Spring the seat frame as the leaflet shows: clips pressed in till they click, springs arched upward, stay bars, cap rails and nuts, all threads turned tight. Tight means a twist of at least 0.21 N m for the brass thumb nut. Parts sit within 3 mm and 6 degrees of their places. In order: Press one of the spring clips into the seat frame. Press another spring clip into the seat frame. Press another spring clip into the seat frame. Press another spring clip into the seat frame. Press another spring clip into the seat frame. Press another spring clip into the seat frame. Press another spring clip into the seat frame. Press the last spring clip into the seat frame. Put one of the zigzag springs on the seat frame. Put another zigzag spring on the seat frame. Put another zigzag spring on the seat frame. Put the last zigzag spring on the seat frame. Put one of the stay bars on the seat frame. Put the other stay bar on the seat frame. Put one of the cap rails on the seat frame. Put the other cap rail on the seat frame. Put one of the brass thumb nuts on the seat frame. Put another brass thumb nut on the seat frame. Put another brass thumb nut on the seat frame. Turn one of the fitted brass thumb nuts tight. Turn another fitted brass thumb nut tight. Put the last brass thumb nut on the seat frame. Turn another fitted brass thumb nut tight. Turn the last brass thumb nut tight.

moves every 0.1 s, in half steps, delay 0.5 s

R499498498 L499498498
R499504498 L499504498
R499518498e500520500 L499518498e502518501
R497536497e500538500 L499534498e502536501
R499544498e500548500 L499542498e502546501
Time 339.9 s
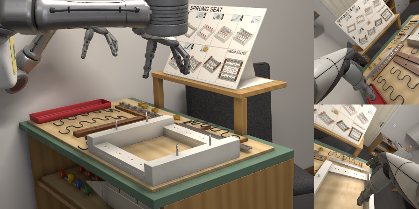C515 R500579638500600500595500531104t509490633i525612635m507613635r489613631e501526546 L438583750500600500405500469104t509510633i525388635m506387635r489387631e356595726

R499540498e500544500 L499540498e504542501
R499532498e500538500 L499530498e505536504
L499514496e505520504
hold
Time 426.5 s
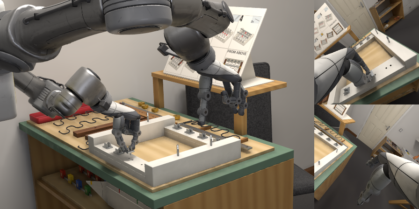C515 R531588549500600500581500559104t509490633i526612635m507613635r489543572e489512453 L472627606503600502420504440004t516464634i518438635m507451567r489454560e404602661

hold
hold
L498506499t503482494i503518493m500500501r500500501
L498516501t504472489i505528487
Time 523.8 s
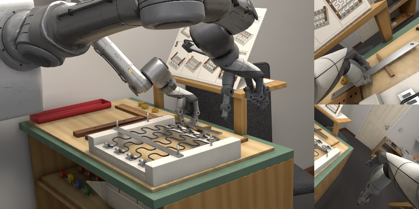C515 R545588556500600500582500558104t509490633i526612635m507613635r489543572e502512461 L518639697503600496417500444017t516466635i526433636m507433636r489457570e422541703

L483438433504498501500t501483495r500499497
L480442409t501483495r500499497
L479450398501500502500t501483494r500499497
L477456396501500502500t501483494e532468476
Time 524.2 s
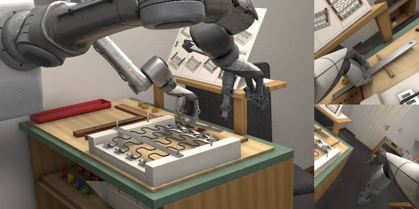C515 R545588556500600500582500558104t509490633i526612635m507613635r489543572e502511461 L518636696503600496417500444015t516464634i526433635m506433635r489456566e422538704

L478458394501500502500t501483494r500499498e535468472
L476460394501498502500t501483495e541472466
L475464391t501483495r500499499e541476464
L476466392501500502500t501483495r500499499e545476459
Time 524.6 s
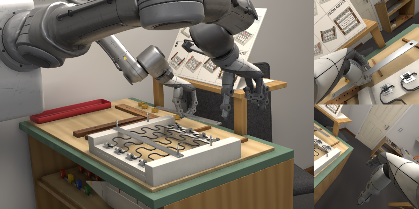C515 R545588556500600500582500558104t509490633i526612635m507613635r489543572e502512461 L515624679503600498418501443015t516464634i526433635m506433635r489455563e424529703

L479472398t501483494
L484486425503500503500t501483494
L488502453t501483494
L491514479t501483494
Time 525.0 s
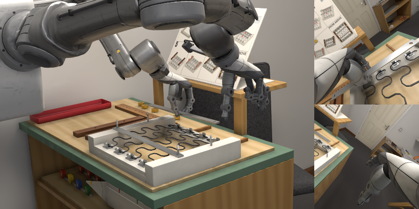C515 R545588556500600500582500558104t509490633i526612635m507613635r489543572e502512461 L511616657502600499419501442015t516464634i526433635m506433635r489454561e431523697

L495516495499500502500t501483494
L498510501t501483494m500509497
L498502499t501483495
L496498499t501483495
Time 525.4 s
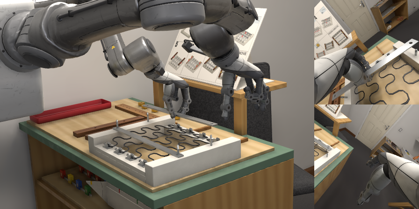C515 R545588556500600500582500558104t509490633i526612635m507613635r489543572e502512461 L507614641500600501419501442015t516464634i526433635m506433635r489454560e438522689

Lt501483494
Lt501483494
L498502501502500501500t501483494
L498510501504500501500t501483494
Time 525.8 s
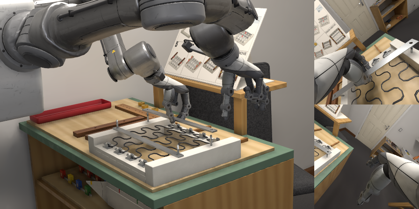C515 R545588556500600500582500558104t509490633i526612635m507613635r489543572e502512461 L507617640499600501419500442015t516464634i526433635m507433636r489454560e439524689

L498516501t501483494
L498518499t501483495e509514490
L496510499t501483495
Lt501483495
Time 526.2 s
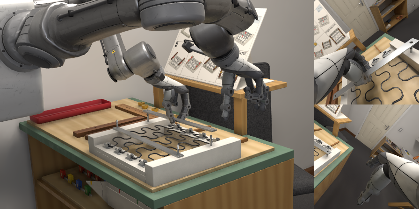C515 R545588556500600500582500558104t509490633i526612635m507613635r489543572e502512461 L507617640499600501419500442015t516464634i526433635m507433636r489454560e440524688

Lt501483494
L498496501t501483494
L498498501t501483494m499510496
L498508501t501483494
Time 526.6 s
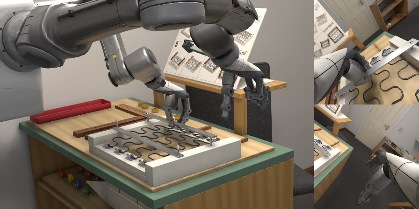C515 R545588556500600500582500558104t509490633i526612635m507613635r489543572e502512461 L507621640499600502419500442015t516464634i526433635m507433636r489454560e441526687

L498516499t501483494
L498522499t501483494
L496520501t501483494
L496512501t501483495
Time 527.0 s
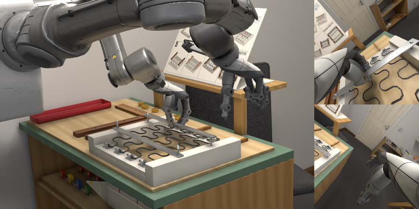C515 R545588556500600500582500558104t509490633i526612635m507613635r489543572e502512461 L507621640499600502419500442015t516464634i526433635m507433636r489454560e441526687

Lt500483495
Lt500483495
Lt500483494i499508498
L498498499t500487496i499506499m500507497
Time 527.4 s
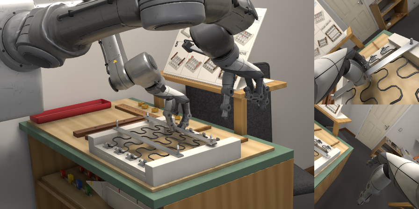C515 R545588556500600500582500558104t509490633i526612635m507613635r489543572e502512461 L507626640499600502419500442015t516464634i526433635m507433636r489454560e441530687

Lt500496499i500502500m500502499
Lt500501500i500500499m500499500
Li500499499
Lm500499500
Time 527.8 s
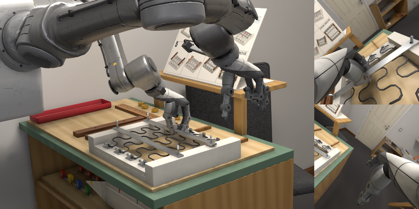C515 R545588556500600500582500558104t509490633i526612635m507613635r489543572e502512461 L507626640499600502419501442015t516464634i526433635m507433636r489454560e441531687

Lt500500499i500499500m500499500
Lt500502500i500497501m500497500
Lt499507500i500494501m500495500r500501503
Lt499506500m500496499r500501506
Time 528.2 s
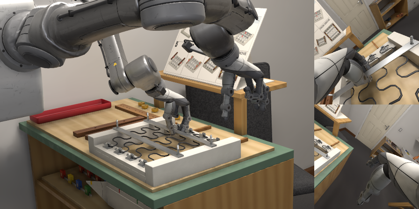C515 R545588556500600500582500558104t509490633i526612635m507613635r489543572e502512461 L507627640499600502419501442018t516467635i526432635m507432636r489454560e441531687

Lt499504500r500501507
Li499500500r500501506
Lt500499500r500501505
L496496501t500501500i499500500m500498500r500501504
L496482501500504500500t499504500i500496500m500495500
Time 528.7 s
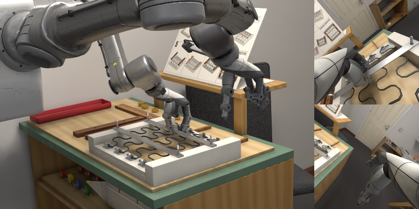C515 R545588556500600500582500558104t509490633i526612635m507613635r489543572e502512461 L507626640499600502419501442026t515470634i526428636m507428636r489454561e441531687

L496468501500508500500t499506500i501494500m500494500r500501501e495472505
L492470506500518500500e486472513
L486482513500530500500e475480524
L477490523500538500500i500499500e460482539
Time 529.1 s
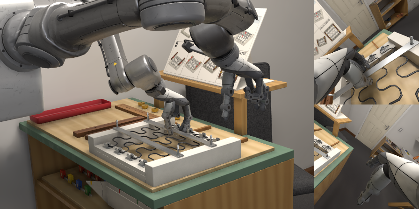C515 R545588556500600500582500558104t509490633i526612635m507613635r489543572e502512461 L507626640499600502419500442030t515472634i525426636m507427635r489456569e441531687

L472488534498538499500e450480544
L463488542498538499500
L455486548498538499500
L447484556498540501500
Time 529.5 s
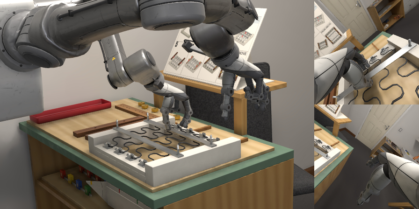C515 R545588556500600500582500558104t509490633i526612635m507613635r489543572e502512461 L506622641499600503413500450041t514478634i526421636m507421635r489457571e438526690

L440484566498540501500e409470551
L433482575498538499500e402466545
L430480578500536500500e397466542
L437482570499538502500e411466529
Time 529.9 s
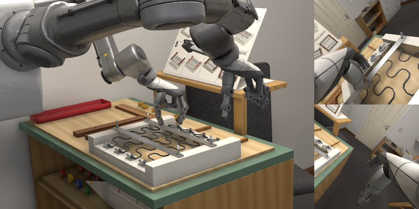C515 R545588556500600500582500558104t509490633i526612635m507613635r489543572e502512461 L500620648500600503403501476042t514478634i526420636m507420635r489457571e425521701

L446486560498538501500e431466516
L452492553498538501500
L454494552498538501500
L457496550499538502500
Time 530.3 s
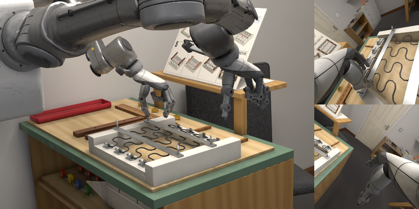C515 R545588556500600500582500558104t509490633i526612635m507613635r489543572e502512461 L488616662501600502400501504042t514478634i526420636m507420635r489457571e404515711

L459498549499538502500
L461504543499538502500
L464508540499538502500
L469512537499538502500
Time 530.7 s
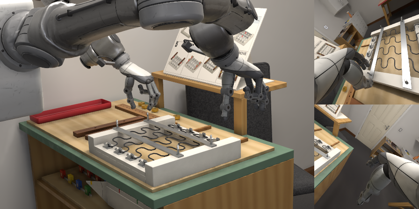C515 R545588556500600500582500558104t509490633i526612635m507613635r489543572e502512461 L477614674501600502405500532042t514478634i526420636m507420635r489457571e390509714

L472516534498538501500e505514504
L470522531498534501500e502532509
L470532531499528502500e497542512
L473548528500516500500e494560515
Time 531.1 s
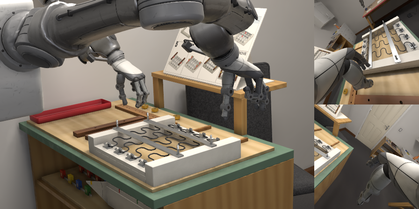C515 R545588556500600500582500558104t509490633i526612635m507613635r489543572e502512461 L469614684501600501418500557042t514478634i526420636m507420635r489457571e387504714

L476564526500506500500e485570517
L482566518e490572514
L490556507e500560508
L496532501
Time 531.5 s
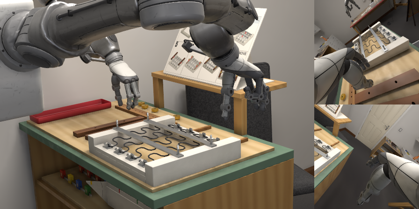C515 R545588556500600500582500558104t509490633i526612635m507613635r489543572e502512461 L463618690501600500436501576042t514478634i526420636m507420635r489457571e386509715

hold
hold
L498498499
hold
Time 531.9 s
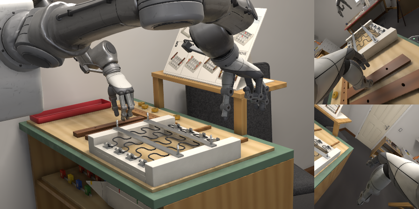C515 R545588556500600500582500558104t509490633i526612635m507613635r489543572e502512461 L459631695500600500440500580042t514478634i526420636m507420635r489457571e384523718

L498510499
L501518498
L501524498
L501522498502500501500
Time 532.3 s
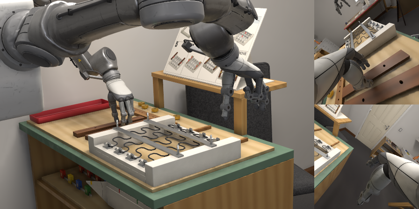C515 R545588556500600500582500558104t509490633i526612635m507613635r489543572e502512461 L459634695500600500439500580042t514478634i526420636m507420635r489457571e384524718

L498514499
hold
hold
Lt500497500i500503500m500501500
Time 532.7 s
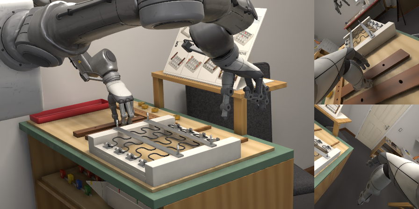C515 R545588556500600500582500558104t509490633i526612635m507613635r489543572e502512461 L459637695500600500439500580042t514478634i526420636m507420635r489457571e385527718

Lt501494500i500506500m500505500
hold
Lt501495500i500506500m500505500
Lt501496500i500501500m500505500
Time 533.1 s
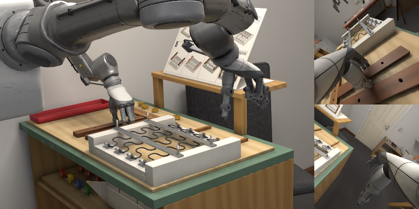C515 R545588556500600500582500558104t509490633i526612635m507613635r489543572e502512461 L459639695500600501439500580042t514478634i526420636m507420635r489457571e385528718

Lt500496499i499503499m500501499
Lt501489497i499505498m500503498r500499498
Lt501483495i499509497m500506497r500500497
L499494498t501483496i499509498m500507498r500500497
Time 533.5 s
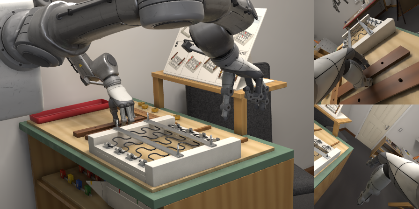C515 R545588556500600500582500558104t509490633i526612635m507613635r489543572e502512461 L459639695500600501439500580032t515473635i526426636m507425635r489457571e385528718

L499478498t501484496m499508498r500500497
L499460498t501484496i499509498r500500497
L502438492t501484496r500500497
L509424482t501484496r500499497e493456496
L522422458t501484496r500499497
L534430437t501484496r500499497
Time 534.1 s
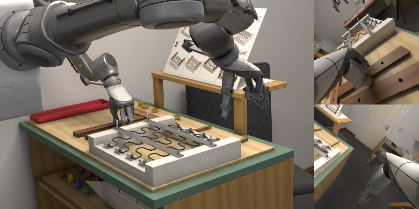C515 R545588556500600500582500558104t509490633i526612635m507613635r489543572e502512461 L459639695500600501439499580029t515471634i526426635m507426635r489457568e385527718

L546444424t501484496r500499497
L550458417498502499500t501484496
L554470411t501484496r500499499
L553478409t500484496r500499499
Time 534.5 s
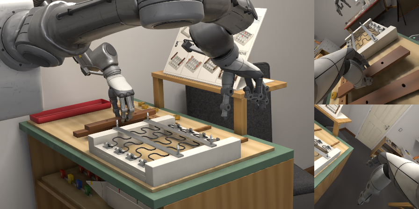C515 R545588556500600500582500558104t509490633i526612635m507613635r489543572e502512461 L461626693500600501439499579029t515471634i526426635m506426635r489456564e384517717

L553482409t500484496
L553484409500502500500t500484496
L555486409t500484496
L553488407t500484496
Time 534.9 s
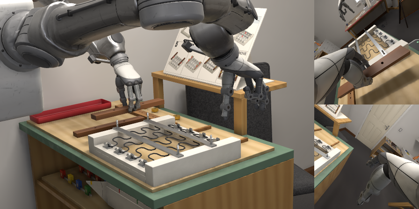C515 R545588556500600500582500558104t509490633i526612635m507613635r489543572e502512461 L471615676500600500440500580029t515471634i526426635m506426635r489455561e395510713

L553486409t500484496
L553486409t500484496
L552486411t500484496
L553486409t500484496
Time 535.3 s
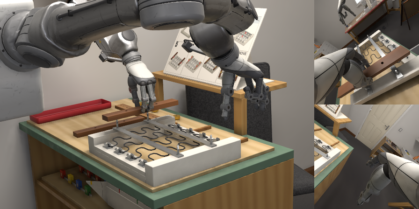C515 R545588556500600500582500558104t509490633i526612635m507613635r489543572e502512461 L482612657499600501441499580029t515471634i526426635m506426635r489454560e412507706

L553486409499502498500t500484496
L553488409t500484496m500507498
L553490409t500484496
L552494411t500484496
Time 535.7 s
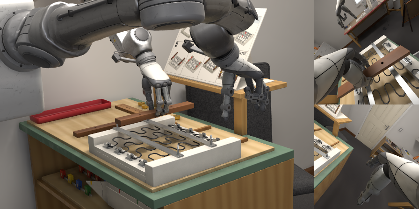C515 R545588556500600500582500558104t509490633i526612635m507613635r489543572e502512461 L495610638499600501441499580029t515471634i526426635m506426635r489454560e428504694

L549502414t500484496
L545510421t500484496
L530518446t500484496
L513524475t499484496
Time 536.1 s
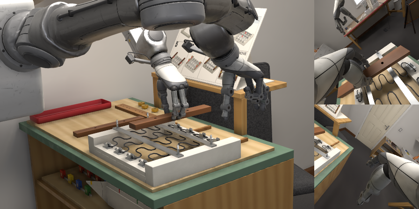C515 R545588556500600500582500558104t509490633i526612635m507613635r489543572e502512461 L506608618499600500441500581029t515471634i526426635m507426635r489454560e442503680

L502524494t499484496
L499520502t499484495
L498510501t499484495
Lt499484495
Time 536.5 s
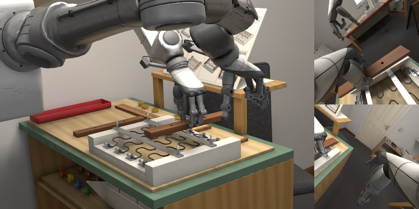C515 R545588556500600500582500558104t509490633i526612635m507613635r489543572e502512461 L517609600499600500442499581029t515471634i526426635m507426635r489454560e452506666

Lt499484496
Lt499484496
L496498501t499484496
L495506503501502498500t499484496
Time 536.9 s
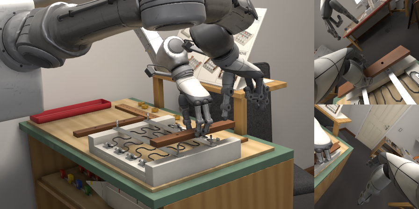C515 R545588556500600500582500558104t509490633i526612635m507613635r489543572e502512461 L518614599500600500441500581029t515471634i526426635m507426635r489454560e453511665

L497514503499502496500t499484496
L498520501t499484496
L498526501t499484496
L496532501t499484496
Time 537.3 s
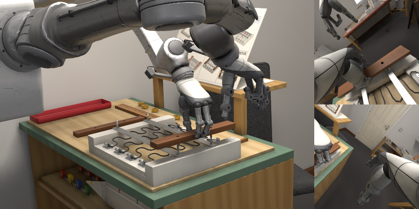C515 R545588556500600500582500558104t509490633i526612635m507613635r489543572e502512461 L518614599500600500441500581029t515471634i526426635m507426635r489454560e453511666

L498530501t499484496
L498518501t499484496
Lt499484496
Lt499484496
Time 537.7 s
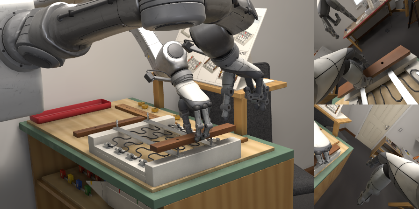C515 R545588556500600500582500558104t509490633i526612635m507613635r489543572e502512461 L518618599502600500442501582029t515472634i526426635m507426635r489454560e453516667

Lt499484496
Lt499488497i499507499m500506498
Lt500496499i500502499m500502499
Lt500501500i500499500m500499500
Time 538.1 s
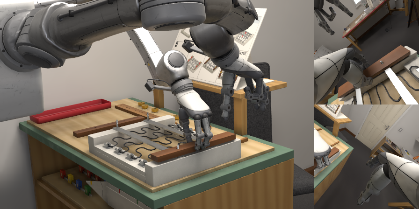C515 R545588556500600500582500558104t509490633i526612635m507613635r489543572e502512461 L518623599502600500442501582029t515471634i526426635m507426635r489454560e454520667

hold
Lt500501500i500499500m500499500
Li500499500m500499500
Lt500503500i500497500m500497500
Lt499505500i500496500m500495500r500501503
Lm500496500r500502506
Lr500502508
L496496499t500501500m500501500r500502507
L496478501m500501500r500501505
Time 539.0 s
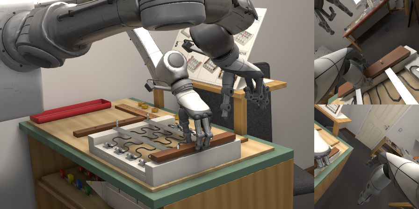C515 R545588556500600500582500558104t509490633i526612635m507613635r489543572e502512461 L518623599502600500442501582034t515474634i526424635m507423635r489454560e454520667

L492458508
L473458536r500500502
L452472566
L443486586
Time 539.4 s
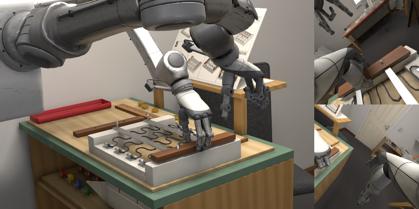C515 R545588556500600500582500558104t509490633i526612635m507613635r489543572e502512461 L518623599502600500442501582042t514478634i526420635m507420635r489456568e454520667

L439496593499502502500
L437502592
L437506590
L437508590
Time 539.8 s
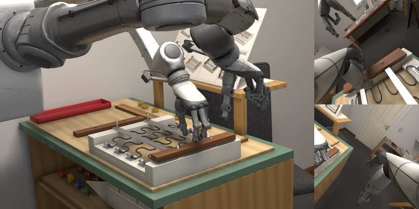C515 R545588556500600500582500558104t509490633i526612635m507613635r489543572e502512461 L514616606502600500442501581042t514479634i526420635m507421635r489457571e449513674

L435508592
L437508592
L437508590501500502500
L437508590e426508548
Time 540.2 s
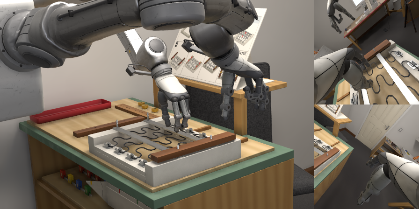C515 R545588556500600500582500558104t509490633i526612635m507613635r489543572e502512461 L501616625502600499443502582042t514479634i526420635m507421635r489457571e435512690

L437506590
L437508592
L437508590499502502500
L439508591
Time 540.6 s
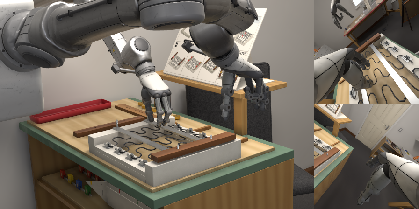C515 R545588556500600500582500558104t509490633i526612635m507613635r489543572e502512461 L488618644502600500443501582042t514479634i526420635m507421635r489457571e420513703

L439508591
L439508591
L437510590
L439512591
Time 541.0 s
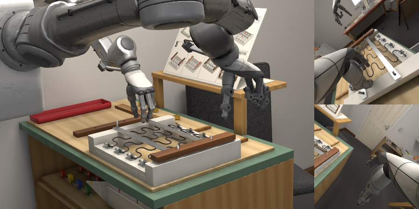C515 R545588556500600500582500558104t509490633i526612635m507613635r489543572e502512461 L475620663501600500443501582042t514479634i526420635m507421635r489457571e402515712

L440518589
L441528585
L445538578501500502500
L462544556
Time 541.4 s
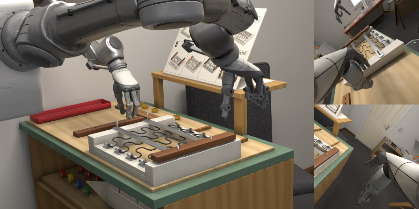C515 R545588556500600500582500558104t509490633i526612635m507613635r489543572e502512461 L463622683501600500443501582042t514479634i526420635m507421635r489457571e385517717

L478542533
L490526512
L495508503
hold
